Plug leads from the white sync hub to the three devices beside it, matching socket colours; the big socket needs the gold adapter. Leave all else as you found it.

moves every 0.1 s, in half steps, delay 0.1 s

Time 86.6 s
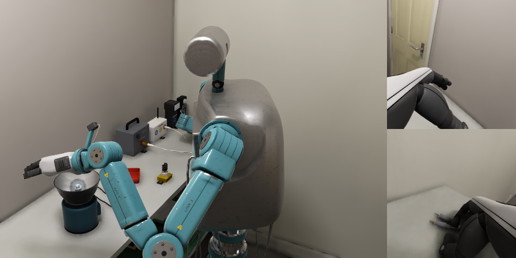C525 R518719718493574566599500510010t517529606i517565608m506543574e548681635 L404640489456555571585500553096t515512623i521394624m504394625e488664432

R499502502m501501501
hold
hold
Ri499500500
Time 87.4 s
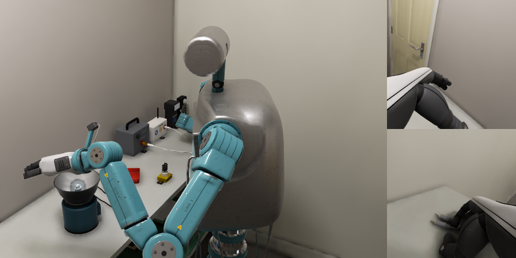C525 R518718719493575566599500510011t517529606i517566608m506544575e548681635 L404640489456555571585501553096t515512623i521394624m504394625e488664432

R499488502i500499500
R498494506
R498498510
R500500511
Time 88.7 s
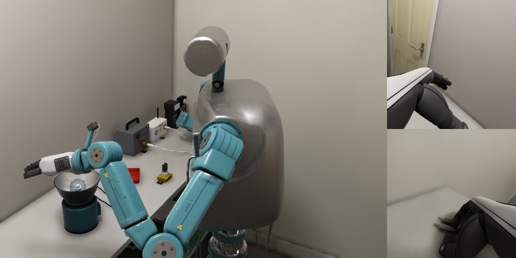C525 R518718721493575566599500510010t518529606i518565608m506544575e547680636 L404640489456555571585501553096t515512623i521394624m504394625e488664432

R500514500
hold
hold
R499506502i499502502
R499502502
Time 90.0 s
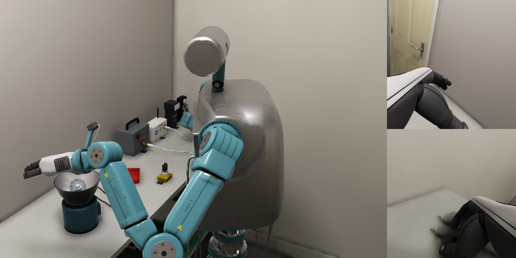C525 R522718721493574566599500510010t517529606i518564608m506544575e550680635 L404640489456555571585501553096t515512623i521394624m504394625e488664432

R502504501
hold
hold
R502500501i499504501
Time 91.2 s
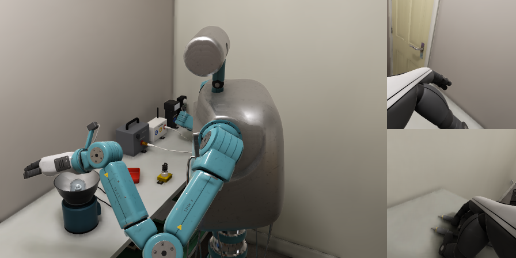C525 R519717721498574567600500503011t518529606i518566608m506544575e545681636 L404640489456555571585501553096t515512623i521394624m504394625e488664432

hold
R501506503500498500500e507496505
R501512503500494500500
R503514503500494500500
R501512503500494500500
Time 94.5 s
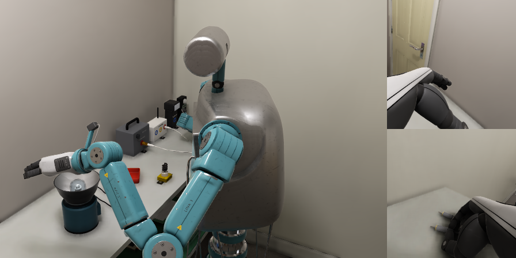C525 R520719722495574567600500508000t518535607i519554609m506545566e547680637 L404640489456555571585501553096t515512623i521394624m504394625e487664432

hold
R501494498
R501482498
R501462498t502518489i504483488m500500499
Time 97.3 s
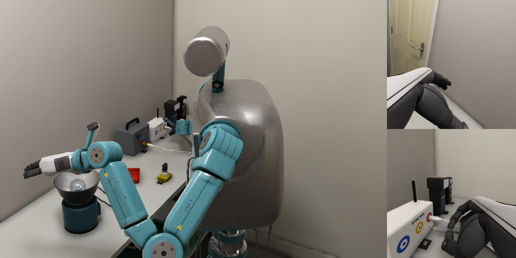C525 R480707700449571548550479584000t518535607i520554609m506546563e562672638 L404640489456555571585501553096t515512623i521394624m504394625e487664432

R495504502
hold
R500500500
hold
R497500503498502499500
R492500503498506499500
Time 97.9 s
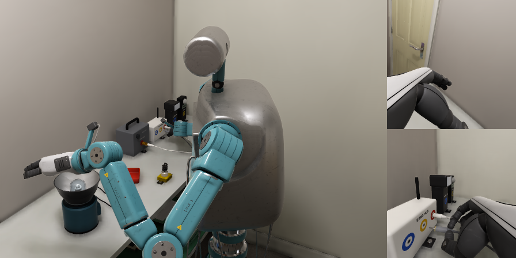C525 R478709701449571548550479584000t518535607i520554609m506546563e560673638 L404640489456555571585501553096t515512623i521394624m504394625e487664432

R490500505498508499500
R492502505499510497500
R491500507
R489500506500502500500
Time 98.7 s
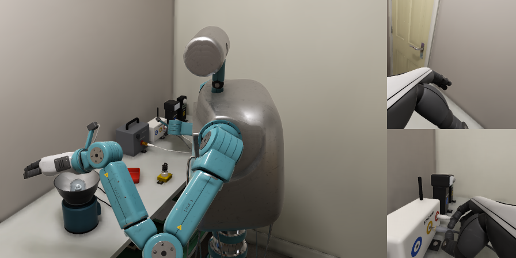C525 R474709703453572550555479581000t518535607i520554609m506546563e553676640 L404640489456555571585501553096t515512623i521394624m504394625e487664432

hold
R492500503
R485498505e487498510
R481498505
R481498505t503512493i501489492
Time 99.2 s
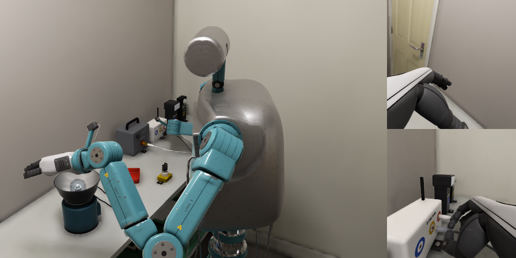C525 R473709704453572550555479581000t518535607i520554609m506546563e552676640 L404640489456555571585501553096t515512623i521394624m504394625e488664432

R478500507t504514492i501487491
R480500507t504516490i502486490
R481498504t504517489i504484489
Rt504519488i504482488
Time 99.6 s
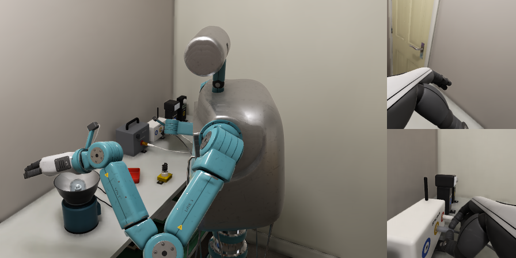C525 R471709704454573551556479581000t517535607i519555609m506546563e549676641 L404640489456555571585501553096t515512623i521394624m504394625e488664432

R483498504t503519488i505481487
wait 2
R478498507
R474498507
hold
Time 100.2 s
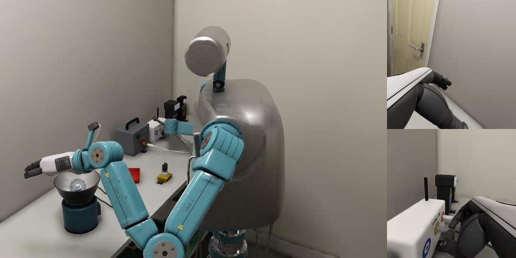C525 R471709704454573551556479580000t517536606i519555609m506546563e549676641 L405640489456554571585501553096t515512623i521394624m504394625e488664432

R474498507
hold
hold
hold
R471500508
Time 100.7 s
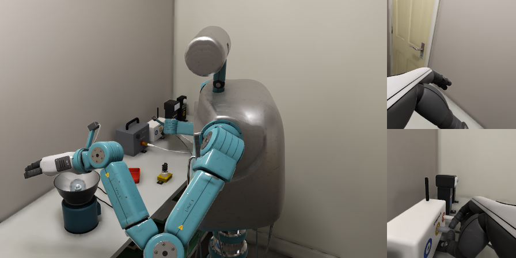C525 R470709704454573551555479581000t515537606i518556609m506546563e549677641 L405640489456554571585501553096t515512623i521394624m504394625e488664432

R473500509
hold
hold
hold
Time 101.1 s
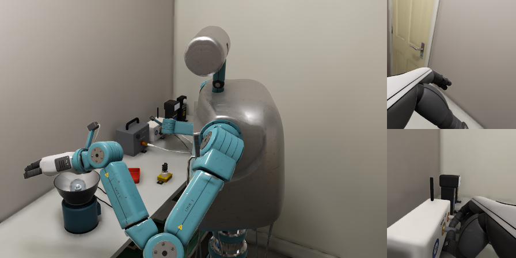C525 R468709705453573551555479581000t515537605i518556609m506546563e546677642 L404640489456555571585501553096t515512623i521394624m504394625e488664432

hold
hold
hold
hold
hold
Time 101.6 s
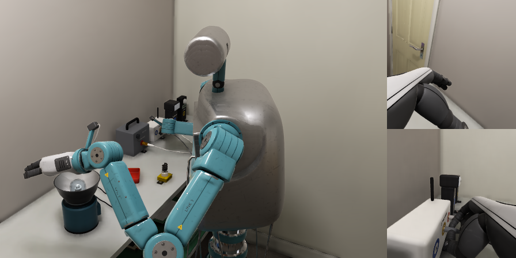C525 R468709705453573550555479581000t515537605i518556609m506546563e546677642 L404640489456555571585501553096t515512623i521394624m504394625e488664432

hold
hold
R496500500t503513493i503484489
R501500498t501505498i501494497
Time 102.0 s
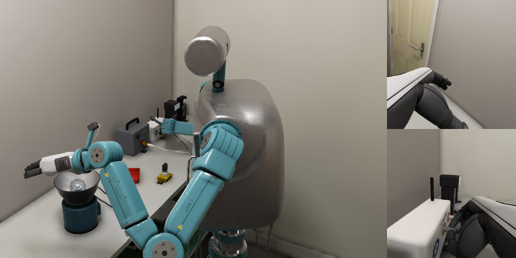C525 R468709705453573550555479581000t515537605i518556609m506546563e546677642 L404640489456555571585501553096t515512623i521394624m504394625e488664432

R501500498t500499500i500501500
hold
Rt500498500i500502500
R500502500t500497501i500502499
Rt500494501i499506499m500499502
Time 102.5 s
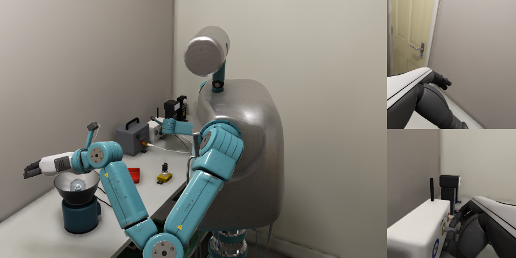C525 R468709705453572550555479581001t515536605i518558610m506546563e547677642 L404640489456555571585501553096t515512623i521394624m504394625e488664432

Rt501493501i499509498m500499505
Rt501495501i499507499m500500506
Rt502498500i500502499m500500506
Rm500500505
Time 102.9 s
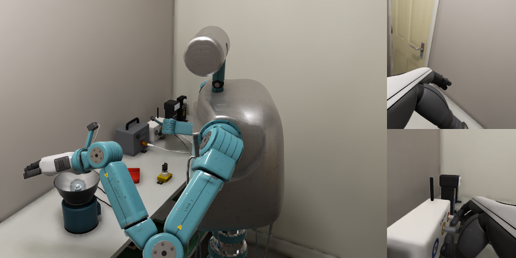C525 R468709705453572550555479581011t516529607i517566608m506545567e547677642 L404640489456555571585501553096t515512623i521394624m504394625e488664432

R502502501m500499505
hold
hold
Rm500500502
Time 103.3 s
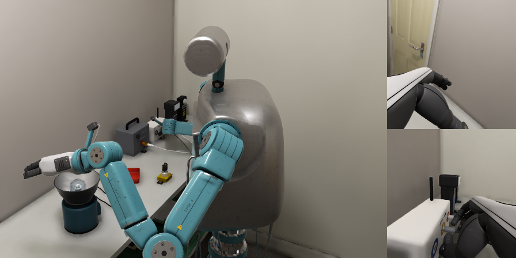C525 R468709705453572550555479581011t517529606i518565608m506544573e547677642 L404640489456555571585501553096t515512623i521394624m504394625e488664432

Rm500500502
R501492496m499500503e502496505
R502478490e506494507
R508460484m500500501e516490504
R519442479m500500499e525486501
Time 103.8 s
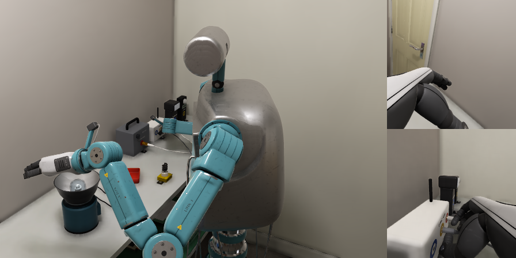C525 R468707704453573550555480581010t517529606i518565608m506543575e548676642 L404640489456555571585501553096t515512623i521394624m504394625e488664432

R541444482499506502500e534488494
R563464492499516504500e539492483
R581490506498524506500e539498472
R591510514495532507500e535504464
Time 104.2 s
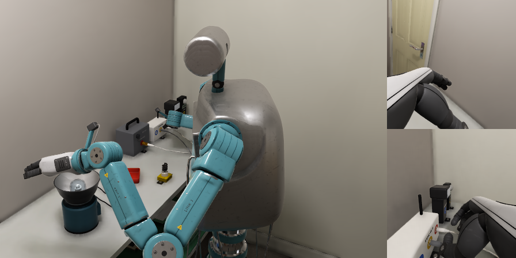C525 R477697701455572552559481578010t517529606i518565608m506543574e555674641 L404640489456555571585500553096t515512623i521394624m504394625e488664432

R596522518495536509500e528506461
R593524519496536509500e523506464
R593526519496536509500e519506467
R593526521495536509500e513506471
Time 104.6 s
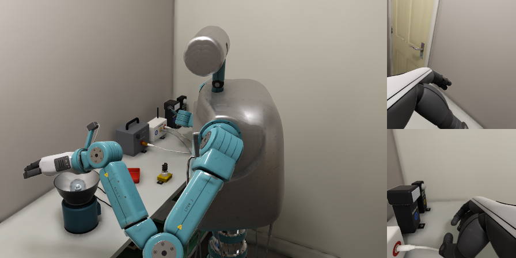C525 R497700705464572560577488562010t517529606i518565608m506543574e562675633 L404640489456555571585501553096t515512623i521394624m504394625e488664432

R587522519495536507500e508506475
R580518516495538507500e501508481
R570514512495538509500e494510489
R560510511495536509500e487512495
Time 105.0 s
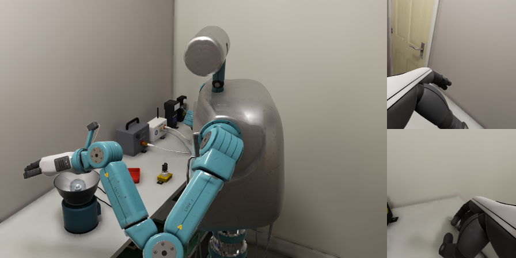C525 R516705710476572565592495540010t517529606i518565608m506543574e564676628 L404640489456555571585501553096t515512623i521394624m504394625e488664432

R552502505496534505500e486510499
R545486494497534503500e486508503
R530488488497530501500
R506508490498520499500
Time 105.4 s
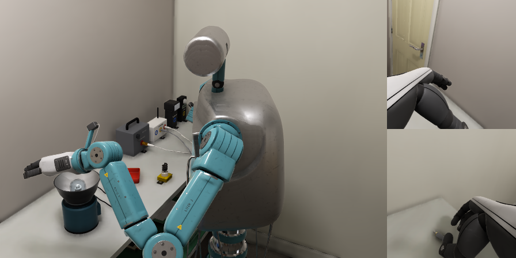C525 R528705711490574567599500515010t517529606i518565608m506543574e561678627 L404640489456555571585501553096t515512623i521394624m504394625e488664432

R493528495498512499500
R493538502
R499530504
R499514502
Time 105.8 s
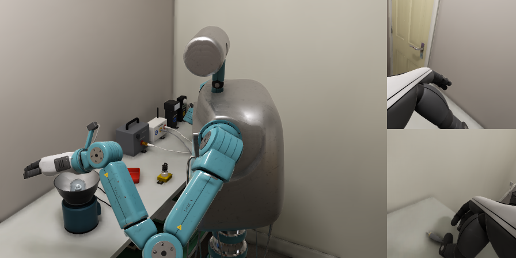C525 R529709710497575567600500505010t517529606i518565608m506543574e557681627 L404640489456555571585501553096t515512623i521394624m504394625e488664432

R500504500
hold
R500500500
R500504504
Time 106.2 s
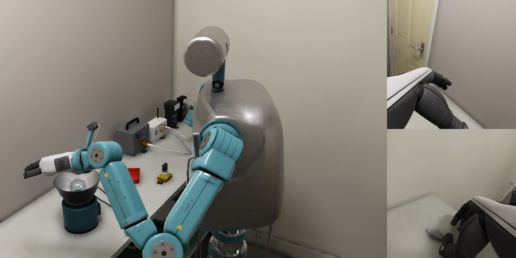C525 R529711710496574567600500505010t517529606i518565608m506543574e557681627 L404640489456555571585501553096t515512623i521394624m504394625e488664432

R499510513500498500500
R500516522501494498500
R502524529501492498500e503492514
R501524526500492500500
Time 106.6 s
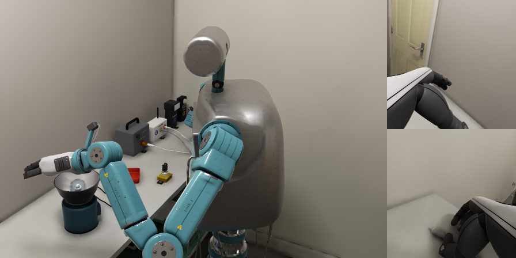C525 R529714713495574567600500507010t517529606i518565608m506543574e556681628 L404640489456555571585501553096t515512623i521394624m504394625e488664432

R500522517
R501518509
R500516506
R499512504
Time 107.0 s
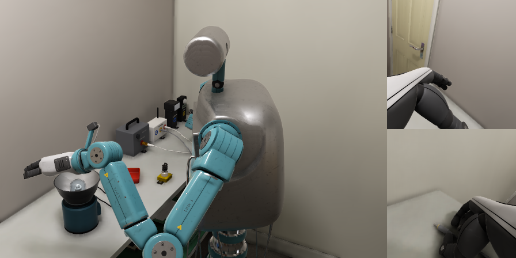C525 R529719717493574566599500510010t517529606i518565608m506543574e556680630 L404640489456555571585501553096t515512623i521394624m504394625e488664432

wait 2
Rt500502500i500498500
Rt500504500i500495500
hold
Rt500503500i501496500
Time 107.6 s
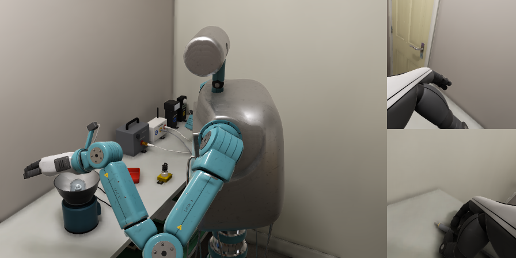C525 R529719717493574567599500510007t518532606i518563607m506543574e555680630 L404640489456555571585501553096t515512623i521394624m504394625e488664432

Rt500502500i501496500
Ri500496500
Rt499502500i500496500
Rt499503500i500496500
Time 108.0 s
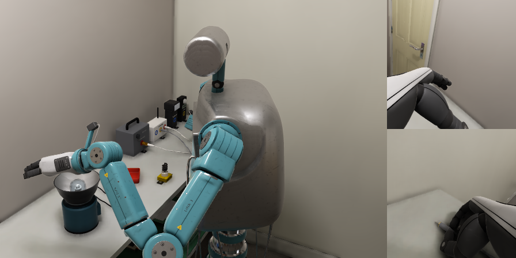C525 R529719717493574567599500510002t518534606i519558607m506543574e555680630 L404640489456555571585501553096t515512623i521394624m504394625e488664432

Ri500496500
Rt500501500i500500501
Rt500504497i501495497m500500499
Rt501511493i502489493m500500497
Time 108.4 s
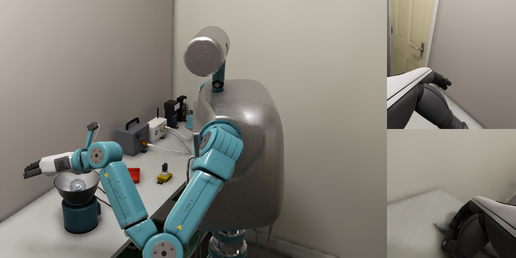C525 R529719717493574567599500510000t518536606i519556608m506543574e555680630 L404640489456555571585501553096t515512623i521394624m504394625e488664432

Rt502516490i504484489
Rt502517490i503483489m500500497
Rm500500497
Rt502517490m500500497
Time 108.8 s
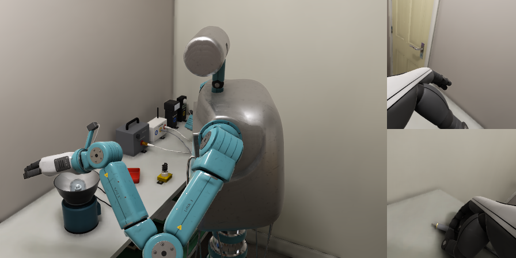C525 R529719717493574567599500510000t518536606i519555608m506543571e555680630 L404640489456555571585501553096t515512623i521394624m504394625e488664432

Rm500500497
Rm500500497
R500492500
R501480498m500500497
R501460498t502516491i503485490m500500497
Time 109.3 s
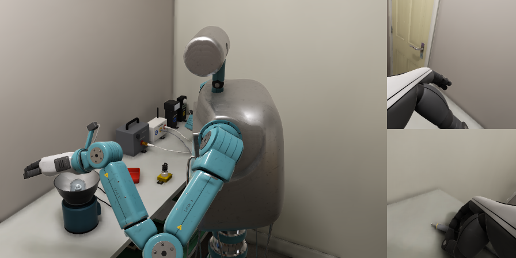C525 R529719717493575566599500510000t518536606i519555608m506543567e555680630 L404640489456555571585501553096t515512623i521394624m504394625e488664432

R500446496t501512493i502488492e514488508
R497436501t501507496i502492495m500501498
R495434509500496500500
R491452518500484500500m500501499
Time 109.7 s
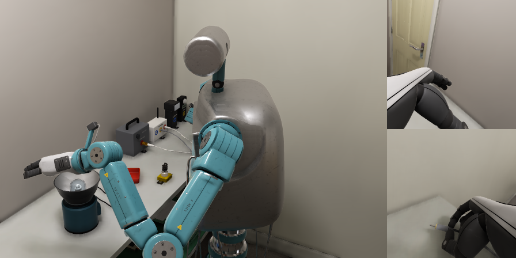C525 R529708717493574567599500510000t517536606i521556609m506544564e557678631 L404640489456555571585501553096t515512623i521394624m504394625e488664432

R491472529501474498500m500501499
R491488539501466498500e530474512
R488496547500464500500e530472516
R487500551500464500500t501508496i500491494e525472518
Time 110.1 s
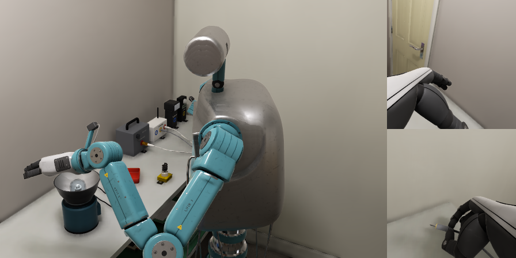C525 R526701722483575564596499527000t518536606i520556609m506545562e561674634 L404640489456555571585501553096t515512623i521394624m504394625e488664432

R484502552500464500500t502510495i501489493
R486502553498462499500t502512493i502488491
R486502553498462499500t502514492i503487491
R486500553500464500500t502515491i503485489
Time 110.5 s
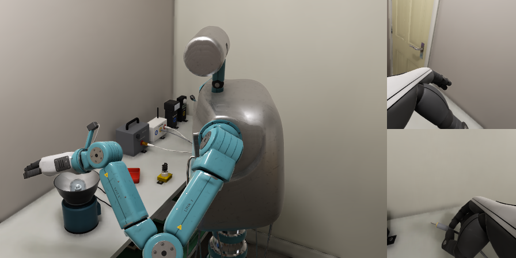C525 R522702733467575557586499551000t518537606i519555608m506545562e565669639 L404640489456555571585501553096t515512623i521394624m504394625e488664432

R486502553500464500500t503517490i504484488e511462532
R485502554500464500500
R485502554500464500500
R485502550499464502500t502517489i504484489
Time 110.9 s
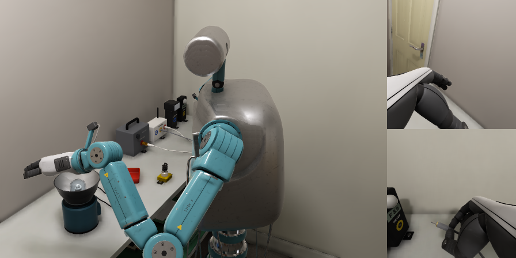C525 R518702744453576546569499572000t518538605i519554607m506545562e567661645 L404640489456555571585501553096t515512623i521394624m504394625e488664432

R484504545500466500500
R483508538500472500500
R481512533500482500500
R474520528500492500500
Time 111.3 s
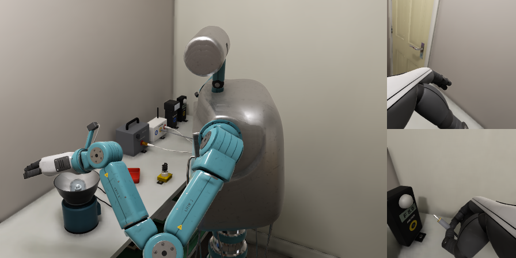C525 R514703753443576533550500587000t519538606i519553606m506545562e565653654 L404640489456555571585501553096t515512623i521394624m504394625e488664432

R469526524t501514492i503488493
R471526519t501509495i502491496
R475522514t500508496i501493497
R486514508
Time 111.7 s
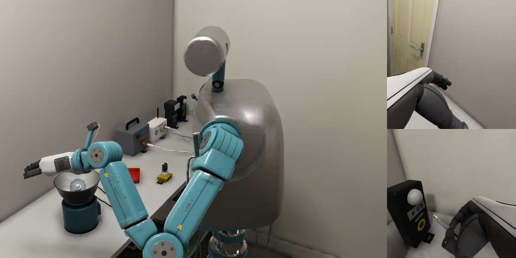C525 R508708758442575530546500589000t518538606i519553607m506545562e557653659 L404640489456555571585501553096t515512623i521394624m504394625e488664432

hold
hold
hold
R496500499 B500499499
R490500494500498500500 B499498497
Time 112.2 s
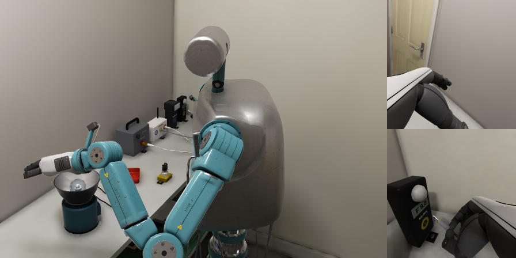C525 R506710759442576531547500589000t518538606i519553607m506545562e554654660 L404640489456555571585501553096t515512623i521394624m504394625e488664432

R480502490e500500500 B498496495
R470500484500496500500 B497495493
R460500480500494500500 B496493491
R451500477500494500500 B496491488
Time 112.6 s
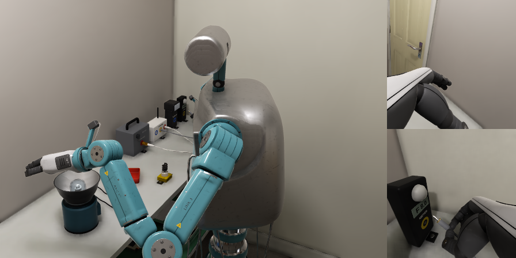C525 R506710759442576531546500589000t518538606i519553607m506545562e557655661 L404640493457555572586501551096t515512623i521394624m504394625e487664434

R444500472500494500500 B495489486
R439502470500494500500 B495488485
R434502466499492502500 B494487483
R428500464499492502500e486514497 B493487482
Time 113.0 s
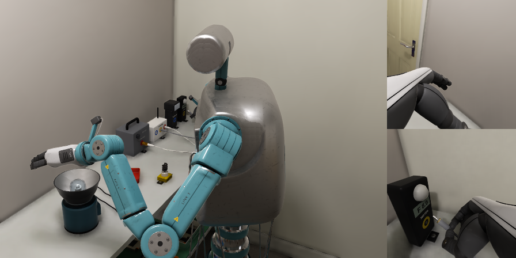C525 R505710759442576531546499589000t518538606i519553607m506545562e562659663 L405640503460555573588501548096t515512623i521394624m504394625e485664441

R429500462500492500500 B493486482
R427498461500492500500 B493486482
R426500463498492499500 B493486481
R428500464498492499500 B494487482
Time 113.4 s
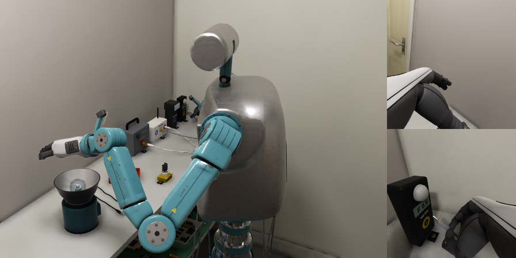C525 R505710759442575531546499589000t518538606i519553607m506545562e568662667 L406640516464555575590501543096t515512623i521394624m504394625e483664451

R432500465500492500500e480512501 B494487483
R436500466500492500500e480512501 B494488484
R441500470500492500500e480512501 B494489485
R448500473499494502500e480510501 B495490487
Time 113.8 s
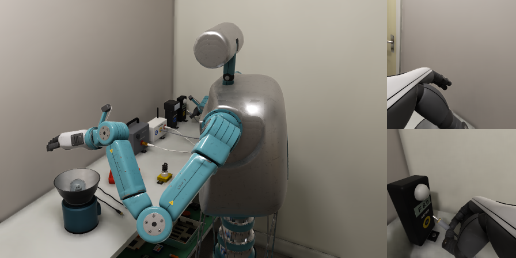C525 R505710759442576530546500589000t518538606i519553608m506545562e573665671 L408640529468555577592500538096t515512623i521394624m504394625e481664460

R456500476499496502500e485508501 B496492489
R466500483500496500500 B497494491
R475500488 B498495494
R486500492 B499497496
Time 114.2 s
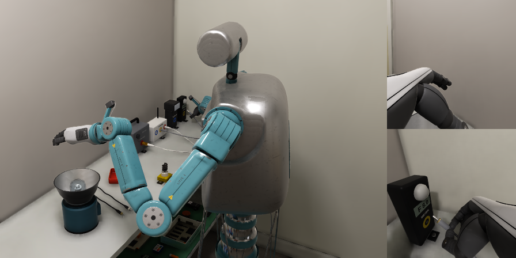C525 R505710759442576530546500589000t518538606i519553608m506545562e576667673 L409640538471555578594501535096t515512623i521394624m504394625e480664465

R494500498
hold
hold
R500500500
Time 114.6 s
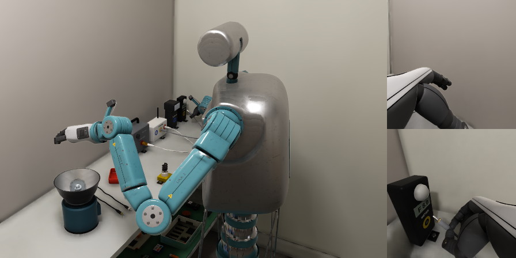C525 R505710759442576530546500589000t518538606i519553607m506545562e576668674 L410640539471555579594501534096t515512623i521394624m504394625e480664467

hold
hold
hold
R500500500497500497500
R500500500495500492500
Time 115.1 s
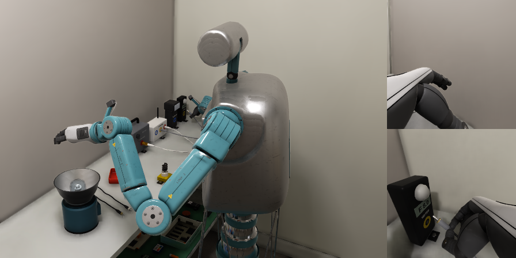C525 R505710759442576530546500589000t518538606i519553607m506545562e576668674 L410640539471555579594501534096t515512623i521394624m504394625e480664466

R499498502491500484500
R499498502490498477500
R499498504487498473500
R499498504483498472500
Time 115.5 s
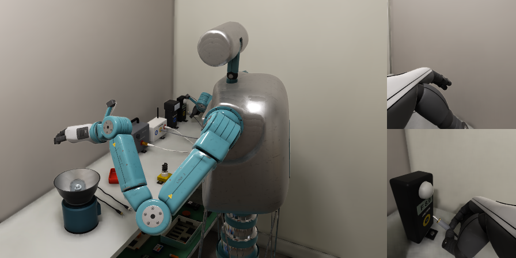C525 R505710759453584525546499589000t518538606i519553608m506545562e574665678 L410640539471555579594501534096t515512623i521394624m504394625e480664466

R499496504484500470500
R497498501484500470500
R497498501484498470500
R499498504484498470500
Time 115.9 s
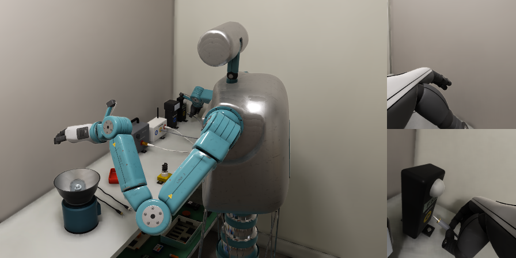C525 R506710759472595514545500589000t518538606i519553608m506545562e568659685 L410640539471555579594501534096t515512623i521394624m504394625e480664466

R499498504485500473500
R499500504486500475500
R499500502490500481500
R500498500492500486500
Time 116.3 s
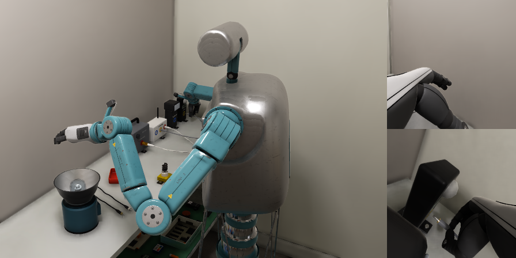C525 R506710759491600504545500590000t518538606i519553608m506545562e558655689 L410640539471555579594501534096t515512623i521394624m504394625e480664466

R500498500
hold
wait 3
R496502499
hold
